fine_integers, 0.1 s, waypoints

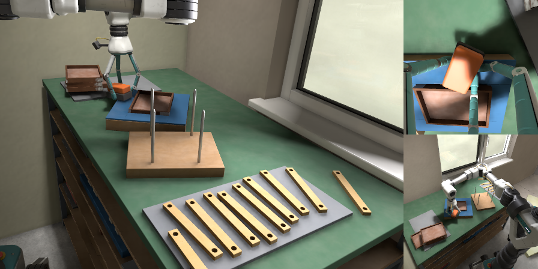R 382 -448 858, -5 -6 -100, 75 -67 0, 37, tips 0 -46 198, 13 10 196, -5 11 195. Base. Camera -809 -496 1290, 88 -18 -44, -16 -98 8
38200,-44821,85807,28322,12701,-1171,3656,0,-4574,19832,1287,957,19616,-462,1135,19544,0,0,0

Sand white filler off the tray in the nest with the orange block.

36373,-44487,85842,27806,13879,-1119,2166,0,-345,18759,910,-1351,19028,-917,-1659,19074,17,9,9
